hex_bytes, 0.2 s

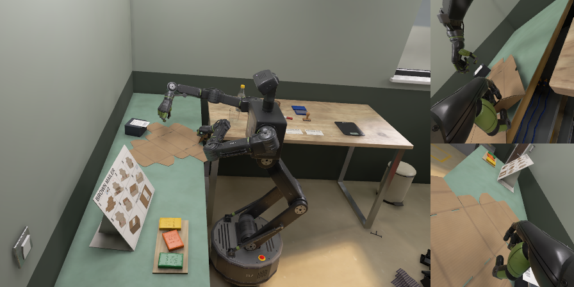R -234 1005 1983, -1 100 0, -29 0 -96, 21, tips 16 21 106, 17 72 108, 6 43 74, -10 40 66, -21 39 60. L 8 1096 1934, -29 95 8, 81 29 -52, 12, tips 17 -28 105, 18 -66 106, 6 -44 73, -10 -40 65, -21 -39 59. Base. Camera 1130, 5 50 86, 100 -9 0

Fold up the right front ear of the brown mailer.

800800800800800800C6280080080080080080080080080080080080080080080080880780C800800800D467F68478227EB7AC82280080082F7FC8008207FB800813800800800
